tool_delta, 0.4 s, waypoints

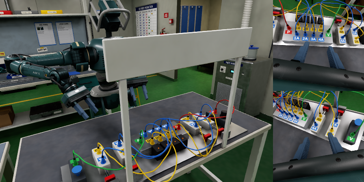R -208 344 646, 63 71 -33, -46 0 -89, 50. L 5 341 777, 21 70 -68, -95 0 -30, 50. Base. Camera 530, -2 36 93, 100 4 0

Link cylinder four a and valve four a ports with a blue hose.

done
